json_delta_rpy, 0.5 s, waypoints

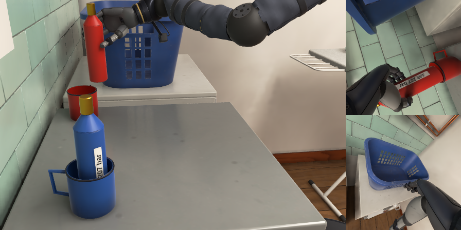R 556 40 381, 0 0 -100, 100 0 0, 96, tips 15 -12 123, 21 106 124, 4 106 125, -13 107 122, -28 104 102. L 683 499 221, 1 90 -44, -100 2 1, 45, tips 16 -16 124, 21 -76 125, 3 -76 125, -13 -76 122, -27 -75 109. Camera -52 1119 413, 55 -73 -40, -80 -60 1

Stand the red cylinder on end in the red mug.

{"right": {"position": {"x": -0.9, "y": -0.5, "z": 0.5}}, "left": {"position": {"x": 29.2, "y": 38.7, "z": -3.2}, "rotation": {"roll": 3.6, "pitch": -0.5, "yaw": -1.4}, "grip": 0.32, "thumb": {"thumb_x": -2.4, "thumb_y": -34.0, "thumb_z": -10.0}, "index": {"index_x": -0.8, "index_y": 18.1, "index_z": -4.0}, "middle": {"middle_x": 0.4, "middle_y": 9.4, "middle_z": -2.2}, "ring": {"ring_x": 0.7, "ring_y": 4.4, "ring_z": -0.7}, "little": {"little_x": -0.5, "little_y": 0.0, "little_z": 0.0}}}
